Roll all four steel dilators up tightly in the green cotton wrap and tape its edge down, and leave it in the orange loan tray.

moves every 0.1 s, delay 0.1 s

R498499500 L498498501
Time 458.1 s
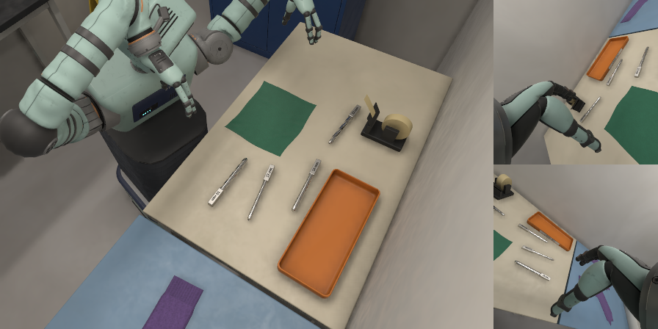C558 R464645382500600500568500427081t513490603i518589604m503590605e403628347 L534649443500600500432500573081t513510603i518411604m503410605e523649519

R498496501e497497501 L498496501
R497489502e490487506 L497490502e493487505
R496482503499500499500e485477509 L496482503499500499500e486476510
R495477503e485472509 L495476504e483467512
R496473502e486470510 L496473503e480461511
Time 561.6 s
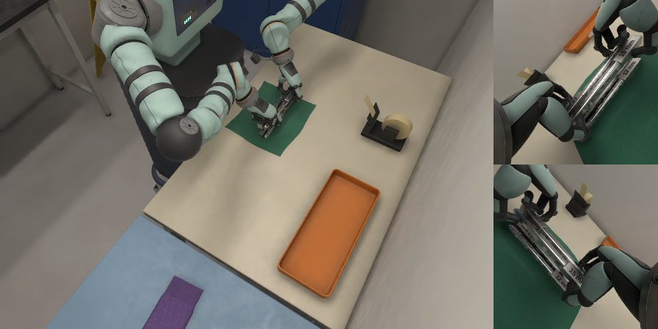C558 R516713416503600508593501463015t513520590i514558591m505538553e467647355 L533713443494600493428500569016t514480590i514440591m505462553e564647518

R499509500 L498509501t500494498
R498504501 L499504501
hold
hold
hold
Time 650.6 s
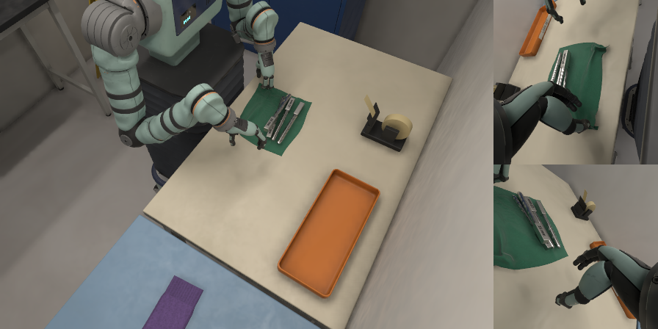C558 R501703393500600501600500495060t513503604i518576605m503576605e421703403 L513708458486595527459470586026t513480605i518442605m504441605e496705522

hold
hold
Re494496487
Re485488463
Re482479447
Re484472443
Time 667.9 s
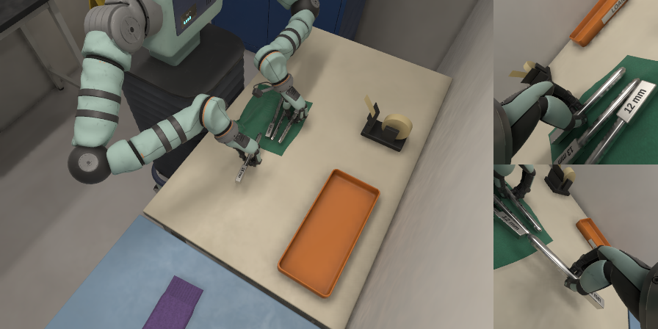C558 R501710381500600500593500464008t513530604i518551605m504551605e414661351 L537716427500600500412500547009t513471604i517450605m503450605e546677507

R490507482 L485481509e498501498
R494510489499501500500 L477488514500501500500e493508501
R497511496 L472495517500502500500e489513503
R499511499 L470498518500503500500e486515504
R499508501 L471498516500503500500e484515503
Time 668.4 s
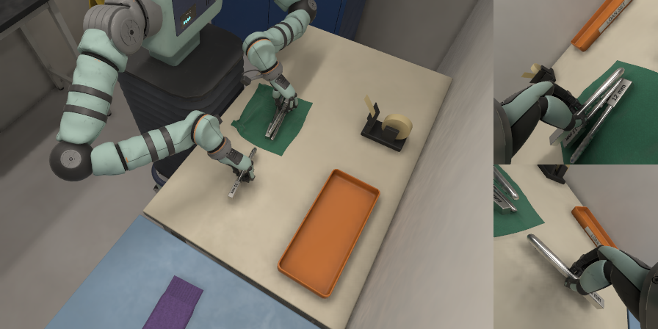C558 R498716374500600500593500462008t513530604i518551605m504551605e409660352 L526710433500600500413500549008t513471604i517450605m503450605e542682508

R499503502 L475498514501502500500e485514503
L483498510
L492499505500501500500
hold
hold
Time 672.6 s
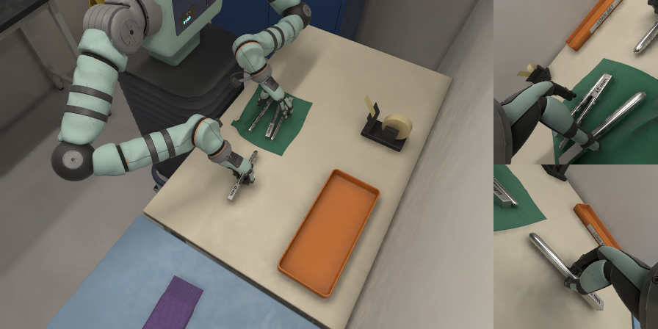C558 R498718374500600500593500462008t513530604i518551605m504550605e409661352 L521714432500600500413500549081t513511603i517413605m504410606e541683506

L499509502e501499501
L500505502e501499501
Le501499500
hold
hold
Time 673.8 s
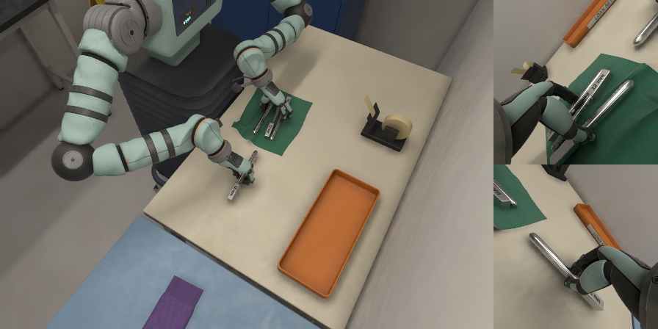C558 R498718374500600500593500462008t513530604i518551605m504550605e409661352 L522717431500600500413500549063t513497605i518423606m504421605e541682506

L502498500m500512501
Li500496499m500511500
L501499501t500494501i499505501m500497500
L501499501t500489501i499509501m500497499
Lt500485501i499511502m500498500
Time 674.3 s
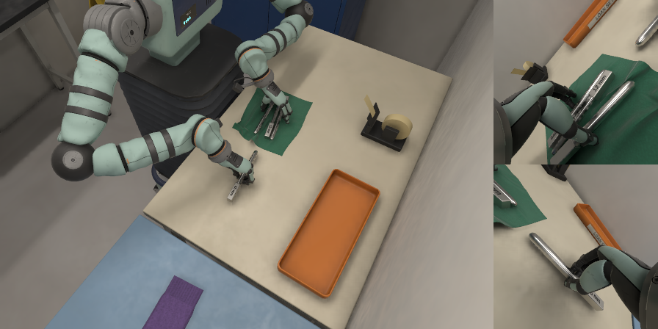C558 R498718374500600500593500462008t513530604i518551605m504550605e409661352 L523717431500600500413500549066t513502605i518416605m504432606e542682506

Li500507501m500501499
Lt500491500i500505501m500502500
Lt500494499i500504499m500503499
Lt500495499
Lt500494499i500504499m500504500
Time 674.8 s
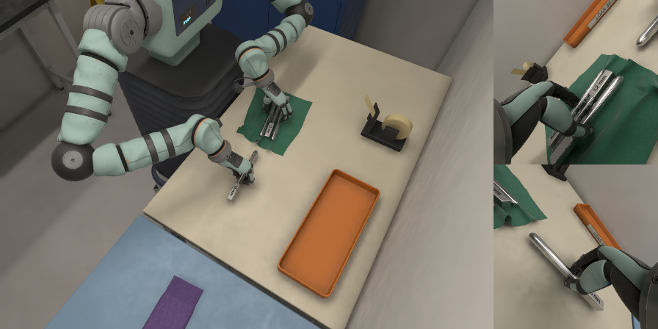C558 R498718374500600500593500462008t513530604i518551605m504550605e409661352 L523717431500600500413500549047t513489605i517427607m504432605e542682506

Lt500492499i500505499m500506500
Lt500492499i500506500m500507500
Lt500492498i500506499m500508499
Rt500515495 Lt500491498i500506499m500509499
Lt500490499
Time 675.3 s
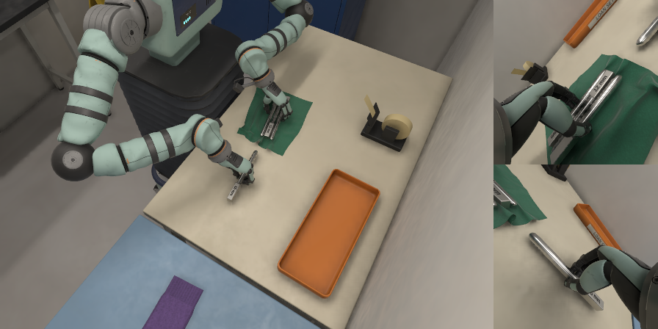C558 R498718374500600500593500462008t513530604i518551605m504550605e409661352 L523717431500600500413500549039t513486604i517433605m504436605e542682506

Lt500489499i500504500
Rt500512496i499492497m500496498 Li500503500
Rt500504499i500497499m500499499
R500499501t500499500i500501500m500501500
Rt500499500i500502500m500501500
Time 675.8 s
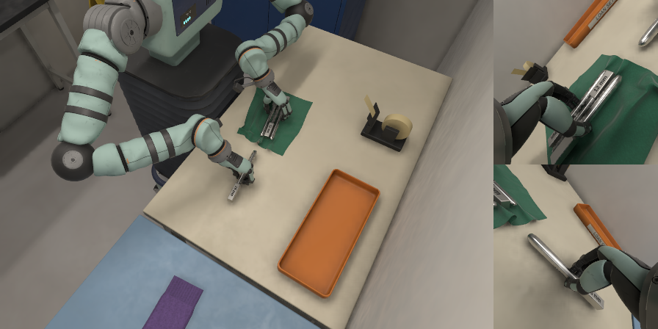C558 R498718374500600500593500462009t513529605i518551605m503551605e409661352 L523717431500600500413500549039t513486605i517433605m504436606e542682506

Rt501498500i500502500m500502500
Ri500502500m500502500 Lm500508498
Rt500497500i500503500m500504500
Rt500497499i500503500m500503500
Ri500502500m500501500
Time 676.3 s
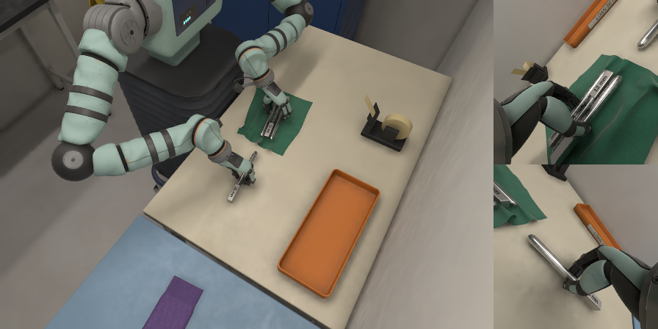C558 R498718374500600500593500462017t513525605i518555605m503555605e409661352 L523717431500600500413500549039t513486605i517433605m504436606e542682506

Rt500498500i500500501m500501500
Ri500499500
Ri500499500
R500497502i500501500
R500496502i500501500
R499494501
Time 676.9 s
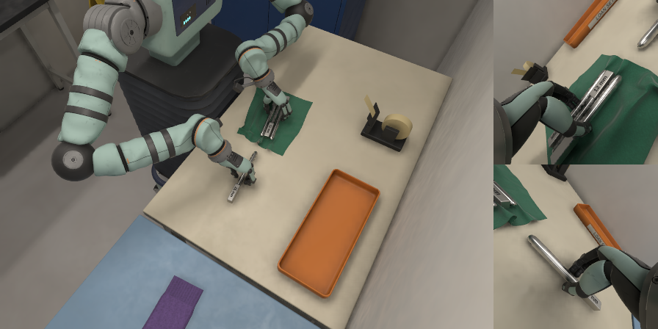C558 R498717374500600500593500462021t513523605i518556605m503556605e409661352 L523717431500600500413500549039t513486605i517433605m504436606e542682506

R499484502
R500475504500497500500
R501478513500487500500
R503484522500478500500
R503492526501474500500 Lt499489498
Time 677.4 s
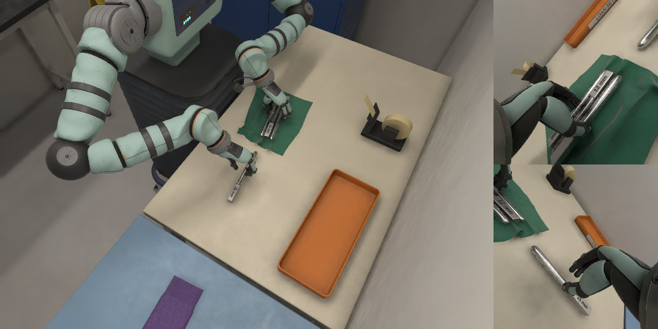C558 R498708379500600499598500479021t513523605i518556605m503556605e410654349 L523717431500600500413500549039t513486605i517433605m504436606e542682506

R503497527501472500500
R503498528500471500500
R503498528500471500500
R503499528501471500500
R504499528501472500500
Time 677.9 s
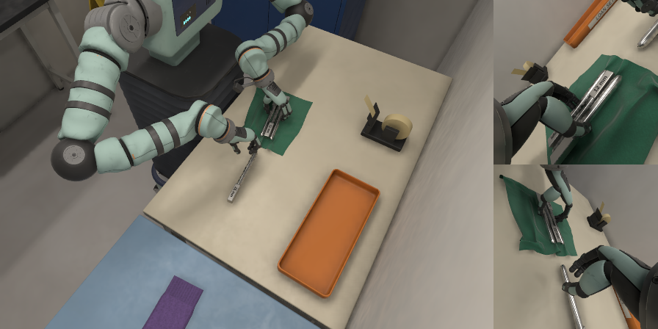C558 R500708392500600499596500527021t513523605i518556605m503556605e415652347 L523717431500600500413500549039t513486604i517433605m504436606e542682506

R504500528500472500500 Lm500509498
R504501527500472500500
R505502527501473500500
R506503526500474500500
R506503525500474500500
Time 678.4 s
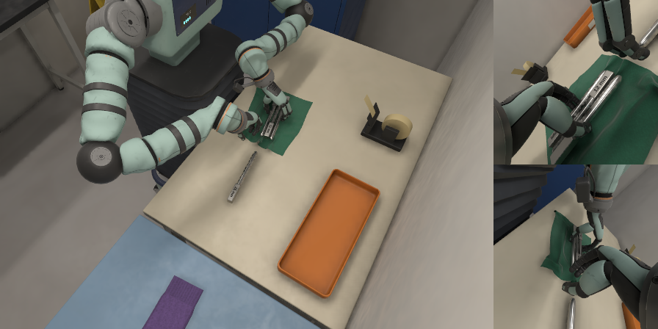C558 R502709407500600500569500572021t513523605i518556605m503556605e428652346 L523717431500600500413500549039t513486604i517433605m503437606e542682506

R505505524500475500500
R504510518500482500500
R502514511500490500500
R500515505
R499512502500499500500
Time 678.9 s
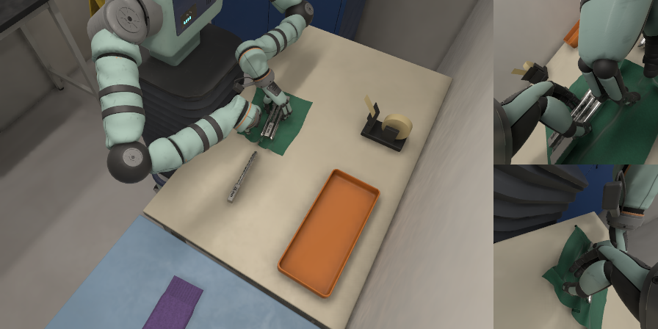C558 R504715416500600500542500591021t513523605i518556605m503556605e441657349 L523717431500600500413500549039t513486604i517433605m503437606e542682506

R499506501
hold
R500499501
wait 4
R499499501
R496499502
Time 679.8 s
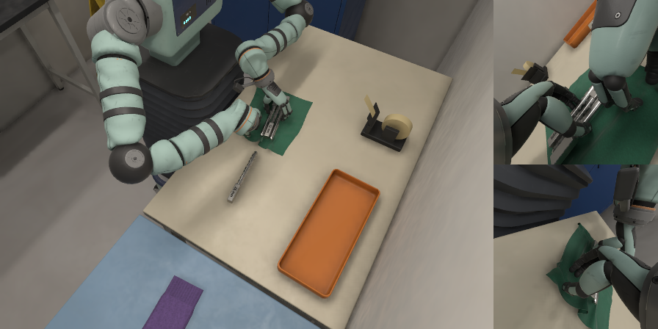C558 R504718416500600500541500591021t513523605i518556605m503556605e441659350 L523717431500600500413500549039t513486604i517433605m503437606e542682506

R492498504
R490498505
R490499504
R491499504
R491499505
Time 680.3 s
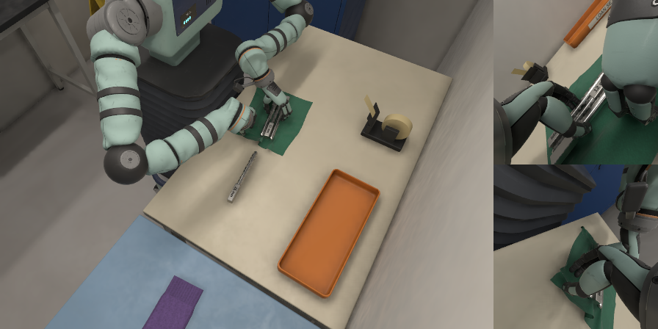C558 R500718417500600500542500591021t513523605i518556605m503556605e438659350 L523717431500600500413500549039t513486604i517433605m503437606e542682506

R490499505
R491499504
R494498503
hold
hold
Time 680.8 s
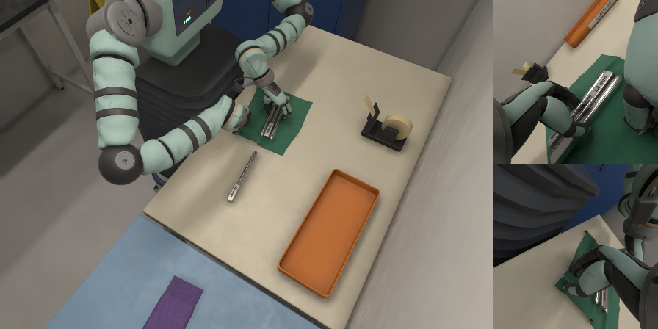C558 R496718419500600500542500591021t513523605i518556605m503556605e435660349 L523717431500600500413500549039t513486604i517433605m503437606e542682506

hold
hold
hold
R500500501 Lt499489499
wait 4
R505496498t499500500 Lt500495499i500501500m500504499
R511493495 Lt500500499i500500501m500501500
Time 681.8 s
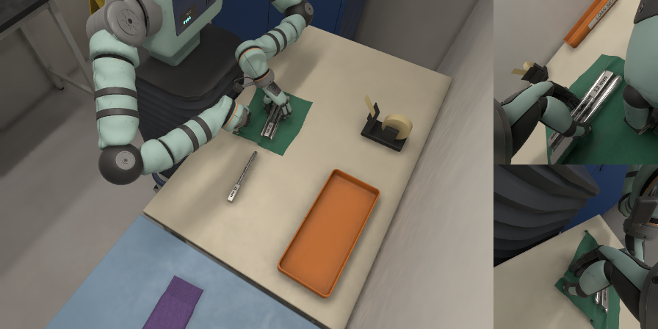C558 R496718419500600500542500591021t513523605i518556605m503556605e435660349 L523717431500600500413500549039t513487605i517434605m503437605e542682506

R516494494 Lt500501500i500499500m500499500
R517499494 Lt500501500i500498500m500498500
R510503497 Lt500502500i500497499m500497500
R501505500 Lt500502500i500497500m500497500
R495503502 Lt500503500
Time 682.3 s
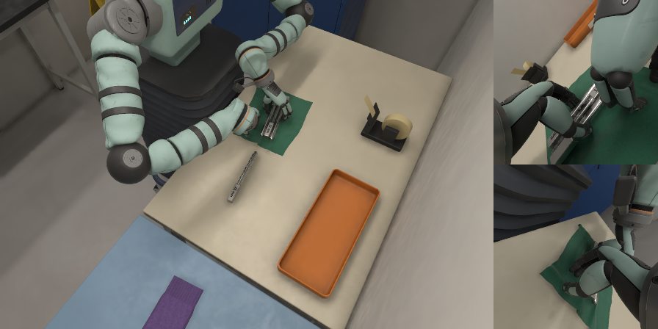C558 R503718416500600500541500591021t512523605i518556605m503556605e440659350 L523717431500600500413500549044t513489605i517431605m503434606e542682506

R491500504t501500500 Li500501500
R490500505 Lt500501500m500498500
R490500505t502499500
R490500504t502499500 Lt500499500
R490500504
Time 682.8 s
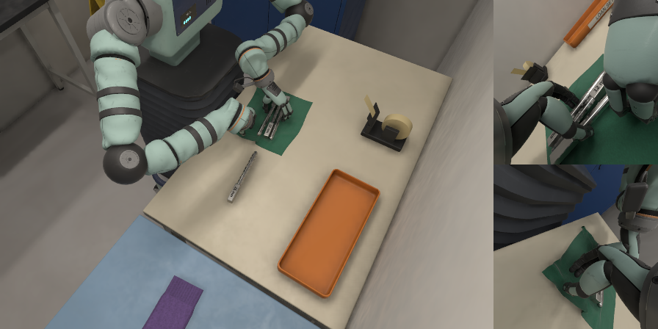C558 R500718417500600500542500591020t512523604i518556605m503556605e437659350 L523717431500600500413500549048t513492605i517431605m503431606e542682506

R493500503 Lt500498500
hold
Rt501499500
hold
hold
R499490501i500501500 Lt500497500i501503500m500503500
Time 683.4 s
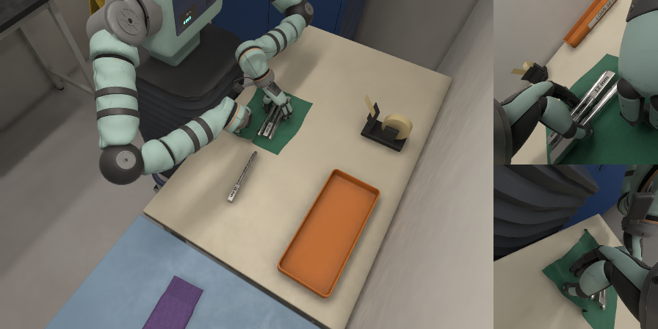C558 R497718418500600500542500591021t513522604i518556605m503556605e436659349 L523717431500600500413500549047t513491605i517431605m503431606e542682506

R503481499500501500500 L499500501t500498500i501501500m500501500
R515482493500504500500t499500500 Lt500494499i500504500m500502499
R528489486500508500500i500499500 L500499501t500490499i500506500m500503499
R535494483500510500500i500499500 Lt501488499i500507499
R536496482500511500500 Lt501488499i500509499m500505500
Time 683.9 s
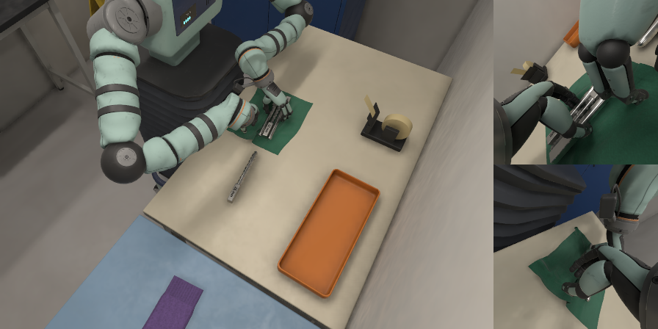C558 R506712413500600500549500587022t513522604i518556605m503556605e441655348 L523718431500600500413500549041t513487604i518433605m503434605e542682506

R536497482499511500500 Li500510499
R534499483499510499500 Lt501488498m500505499
R523506488500507499500 Lt500499500i500501500m500501500
R511514494500504500500
R504516498 Li499502500
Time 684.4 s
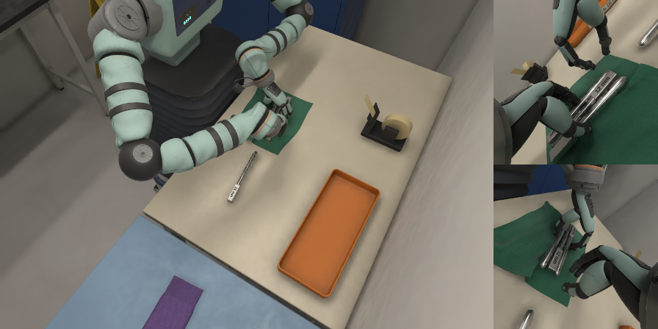C558 R522713405500600501562500578022t513522604i518556605m503556605e447656350 L523718431500600500413500549040t513487604i518434605m503435605e542682506

R501512501 Lm501501500
R502506500
R505501499 Lt500497500i500503500
R507500498 Li500504500
R508500497i500501500 Lt500496500
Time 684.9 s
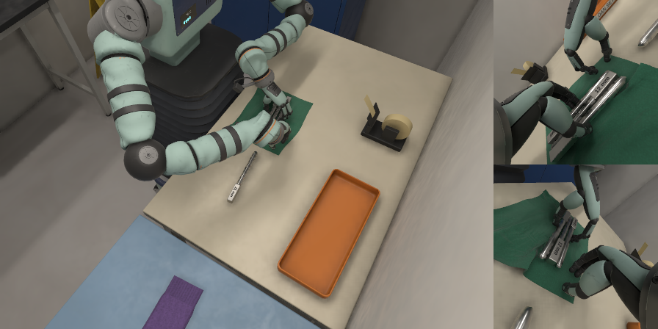C558 R525718404500600500563500577021t513522604i518555605m503556605e449659352 L523717431500600500413500549041t513488605i517434606m504435605e542682506

R508500497
R507500498 Li500504500
R504500499 Li500505499
R502500500 Lt500495499
Rt500501501m500500501 Lm499502499
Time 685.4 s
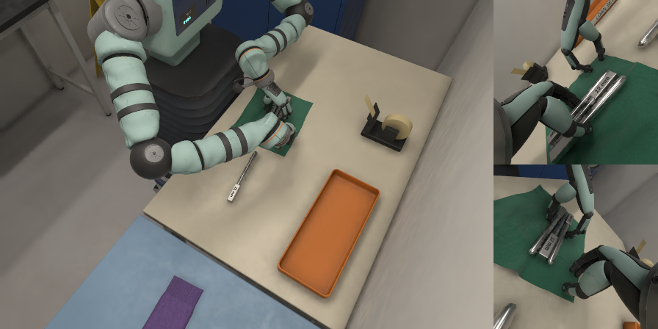C558 R528718403500600500563500577021t513522604i518556605m503556605e451659353 L523717431500600500413500549041t513488605i518434606m504435605e542682506

Ri500501501
R499498500t499497501i500505501m500504501 Lt499498500i500501500m499498500
R499489500500501500500t499495500i500504500m500506500 Lt499504500i500495500m500491500
R497478499500503499500m500506500 L499498501t499505500i500493500m500489500
R490477492500512499500t500497499m500502499 L499497501t500506500i500493500m500493500
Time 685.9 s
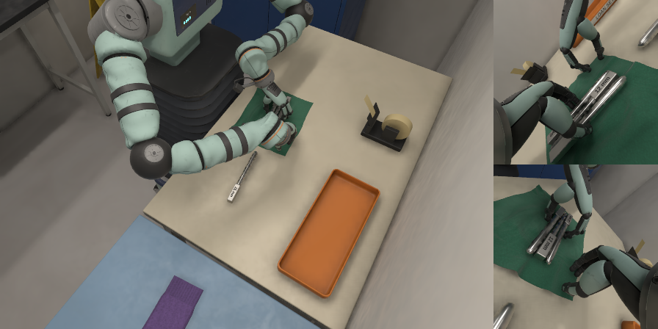C558 R528717403500600500564500577026t513521605i518559606m503559606e451658352 L523718431500600500413500549043t513489604i518433605m503433605e542682506

R483482484500521500500
R479489480500527500500t501500500m500499500 L499495501
R477494479500530500500 L499491501
R477496478500531500500 L499481502500501500500
R477496477500531501500 L500474506500505500500e507493501
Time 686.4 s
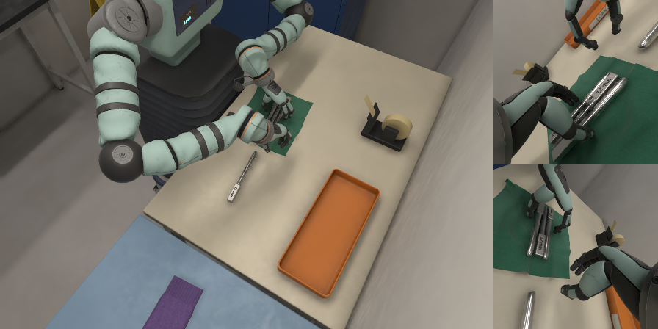C558 R520709394500600500589500546030t513518605i518560605m503561605e437652347 L523716431500600500413500549055t512494604i518427605m503426605e542682506

R477496478500531501500 L501479516500515500500e521481515
R478497478500531500500 L501487526500525500500e530472533
R478497479500530500500 L501493532500531500500e530467544
R478496480500529500500e478503504 L501497534500533500500e526465550
R482497483499525500500e484504504 L501499534500533500500e519463552
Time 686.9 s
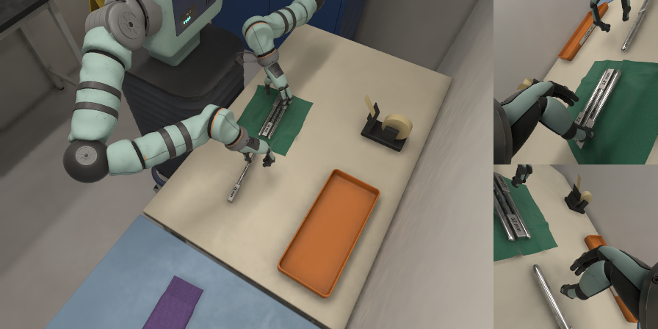C558 R506707379500600501599500484030t513518605i518560605m503561605e418651347 L523707443500600500439500579056t512494604i518427605m503426605e555668524

R486498487499519500500 L500499533500533500500e513460551
R492498493500511500500 L500498533500534501500e508458548
L501499533501534501500e505456543
L501500533501533500500e502455535
L501499532500532501500
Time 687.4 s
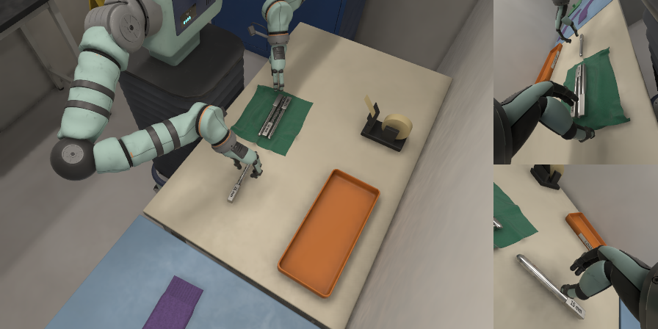C558 R501707374501600500592499461030t513518605i518560605m503561605e415652347 L524707460501600501498499600056t512494604i518427605m503426605e558645548

L501498527500527501500
L501498520500520501500
L500499511500511501500
L500499504500504500500
hold
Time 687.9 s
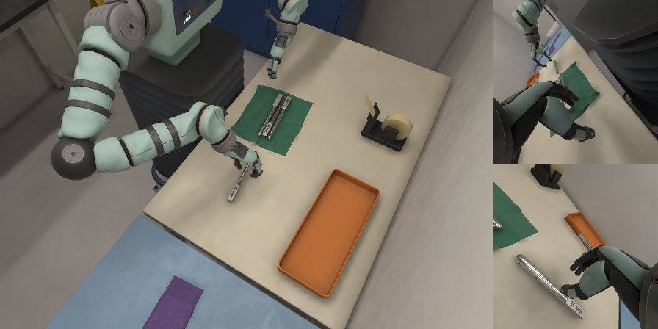C558 R502707374501600500592500461030t513518605i518560605m503561605e415652348 L524707471500600500534500594056t512494604i518427605m503426605e558633554

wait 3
L499499500
hold
hold
R493507500500501501500
R488516500500502501500
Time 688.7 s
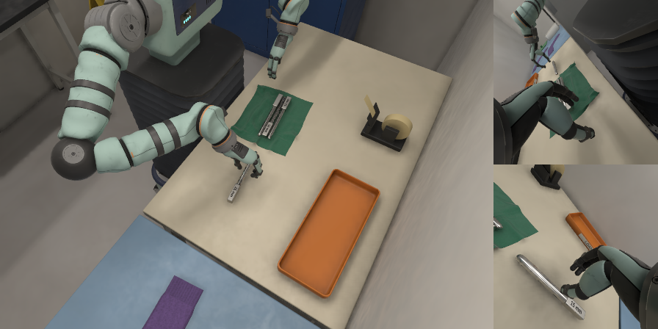C558 R501707374500600500592500461030t513518605i518560605m503561605e415652348 L524707471500600500535500594056t512494604i518427605m503426605e558633554

R489519501500502500500
R494518501
R497515500
R499512501
R500506501
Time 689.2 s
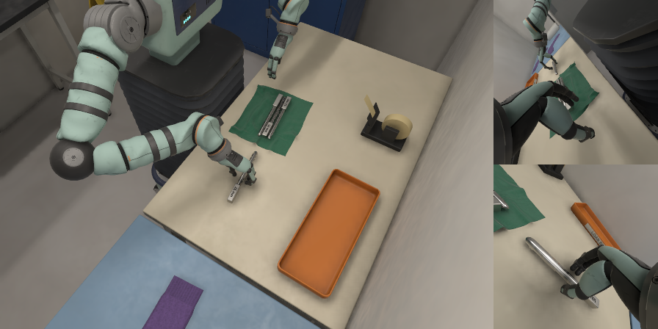C558 R498718374500600500591500459030t513518605i518560605m503561605e411657350 L524707471500600500535500594056t512494604i518427605m503426605e558633554

hold
Rt500501500
hold
Rt499504500i500497500m500497500
Rt500509500i500492500m500491500
Rt500506500i500494500m500495500
Rt501509498i500495499m500497499
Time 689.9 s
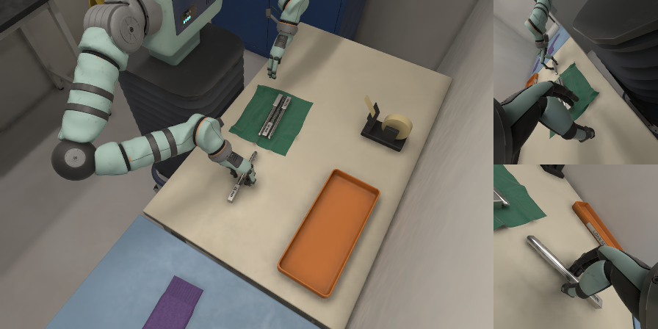C558 R498718374500600500591500459022t513522605i518556605m503556606e411657350 L524707471500600500535500594056t512494604i518427605m503426605e558633554

Rt501516495i499491497m500495498
Rt501519494i499489497m500494498
R499499501
Ri500491497
R499498501i500490496m500495498
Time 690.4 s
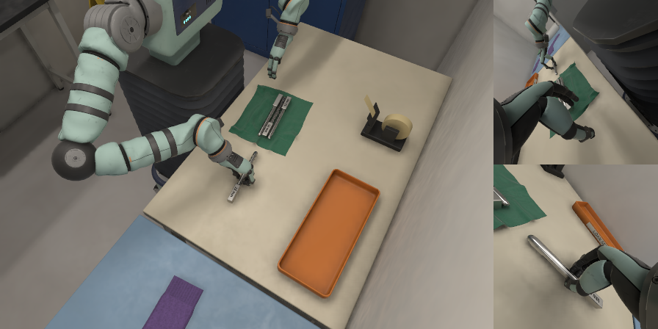C558 R498718374500600500591500459011t513529604i517552605m503553605e411658350 L524707471500600500535500594056t512494604i518427605m503426605e558633554

R499492501
R500484502
R503477506
R506473513
R511480525
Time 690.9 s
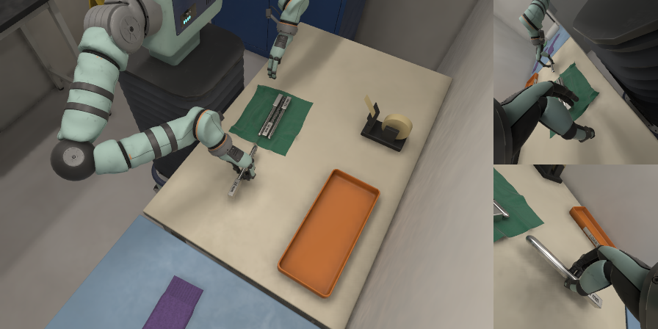C558 R499711376500600500591500459010t513529604i518551604m503552604e412655349 L524707471500600500535500594056t512494604i518427605m503426605e558633554

R516489535
R518495540499500500500e540531510
R519497542e543531514
R519498542
R518498542
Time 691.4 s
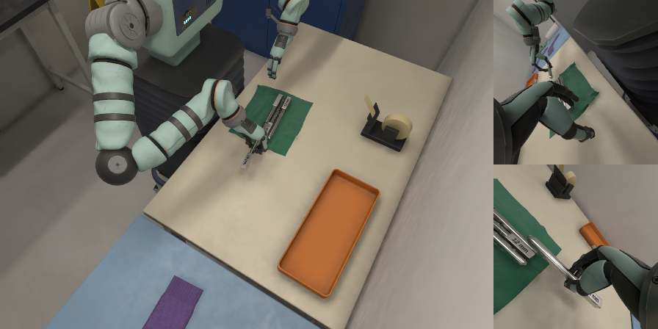C558 R508708396500600499591500459010t513529604i518551604m503552604e430668353 L524707471500600500535500594056t512494604i518427605m503426605e558633554

R518498542500499500500
R518498541
R518498541e538518532 L499499500
R517499540500500500500e535515533
R515498534e528511529
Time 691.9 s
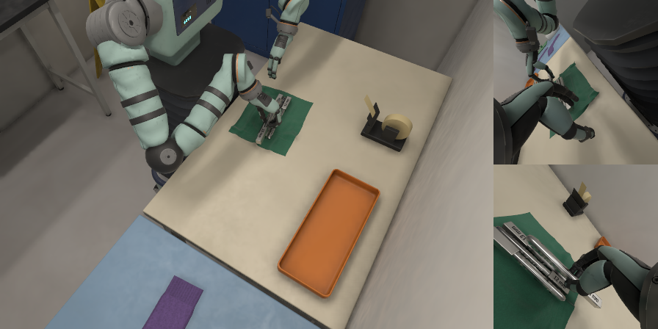C558 R519708421499600499591500459010t513529604i518551604m503552604e454684373 L524707471500600500535500594056t512494604i518427605m503426605e558633554

R511498526500499500500
R505498514t502515494i500492497
R500498504
hold
hold
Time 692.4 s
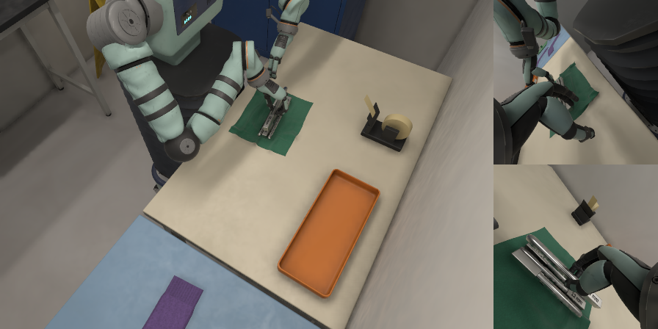C558 R522708428499600499592501460010t513529604i518551604m503552604e460686380 L524707471500600500535500594056t512494604i518427605m503426605e558633554

hold
hold
R499498499
R498498498
hold
hold
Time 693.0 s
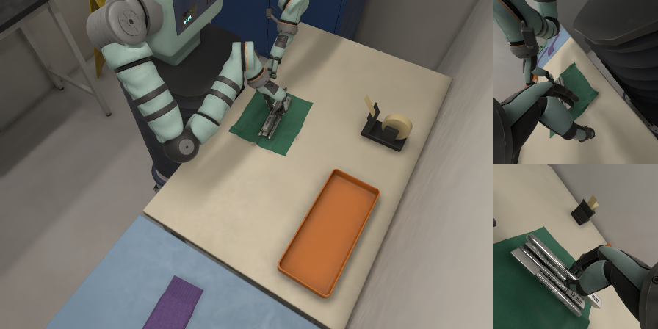C558 R522708428499600499592500460010t513529604i518552604m503552604e459685379 L524707471500600500535500594056t512494604i518427605m503426605e558633554

hold
R499505501500502500500
R499512501500504500500
R499513501
R498510500
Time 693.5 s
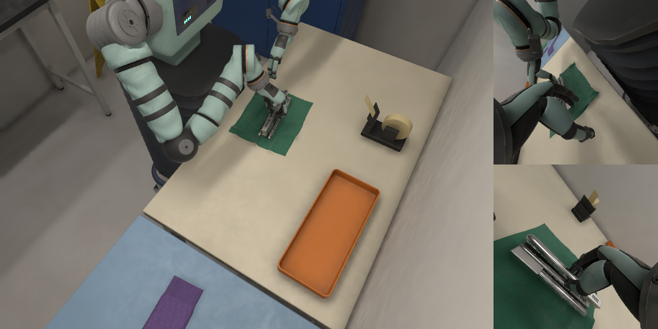C558 R522712428499600499590501457010t513529604i518552604m503552604e458687380 L524707471500600500535500594056t512494604i518427605m503426605e558633554

R498505499
hold
hold
Rt501511496i499493498 Lt500496500i500503500m500503500
R499498500t500504499i500498500m500499500 Lt500494500i500505500m500508500
